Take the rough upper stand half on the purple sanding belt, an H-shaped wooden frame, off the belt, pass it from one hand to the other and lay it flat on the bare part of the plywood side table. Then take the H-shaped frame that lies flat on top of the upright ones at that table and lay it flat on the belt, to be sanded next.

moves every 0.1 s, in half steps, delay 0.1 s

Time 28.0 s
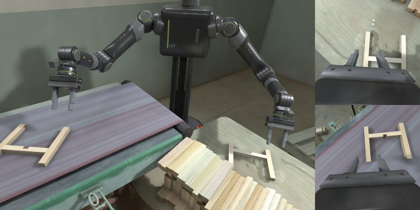C533 R409620414495577436400500507052e426609514 L640677431484583446404500528052e657631534

hold
hold
hold
R502498500
hold
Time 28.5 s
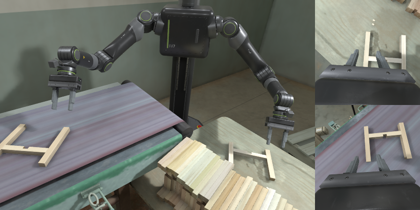C533 R409621414496577436400500507052e426609514 L640677431484583446404500528052e657631534

hold
hold
hold
hold
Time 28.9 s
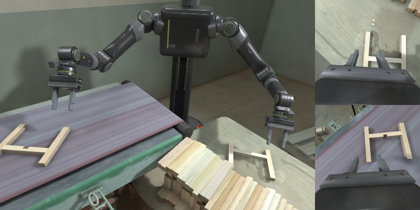C533 R409620413496577436400500507052e426609513 L640677431484583446404500528052e657631534

hold
hold
hold
hold
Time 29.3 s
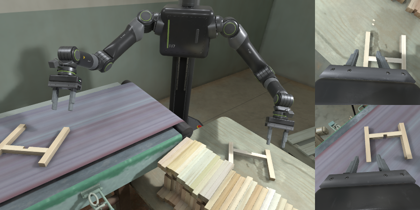C533 R409621413496577436400500507052e426609513 L640677431484583446404500528052e657631534

hold
hold
hold
hold
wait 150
done
